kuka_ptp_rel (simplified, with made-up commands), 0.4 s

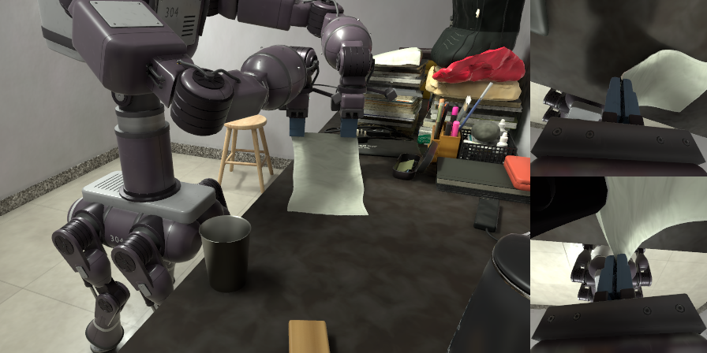R joints 70 34 -62 108 64 -97 67, 531 -11 859, 0 1 -100, 26 -96 -1, 2. L joints 89 36 -80 86 81 -77 -94, 656 26 860, 0 0 -100, 30 -96 0, 2. Torso joints 187. Camera 823 -959 1172, -34 85 -41, 93 37 0

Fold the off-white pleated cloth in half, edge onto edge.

R: PTP_REL {A1 2.84, A2 -0.97, A3 2.40, A4 1.19, A5 3.01, A6 -3.52, A7 2.39}
R: GRIP(0.2)
L: PTP_REL {A1 1.89, A2 2.82, A3 1.91, A4 3.28, A5 1.66, A6 -2.48, A7 -0.08}
L: GRIP(0.0)
